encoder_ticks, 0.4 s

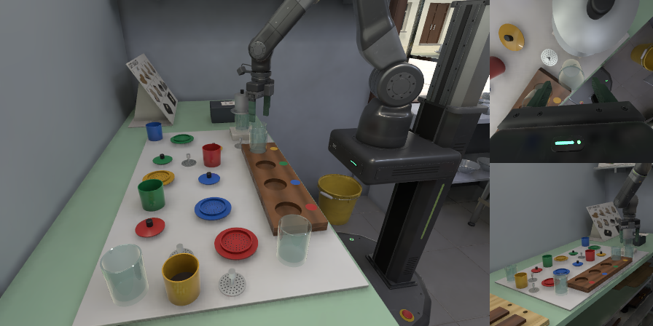R joints 19 34 105 0 41 26, 413 -194 118, 0 0 -100, -71 -71 0, 80. Torso joints 481. Base. Camera 620 716 409, -15 -87 -46, -99 16 1
2269,2433,3246,2047,2510,2338,80,481,0,0,2048

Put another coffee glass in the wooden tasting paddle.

2270,2445,3246,2049,2499,2337,80,481,0,0,2048
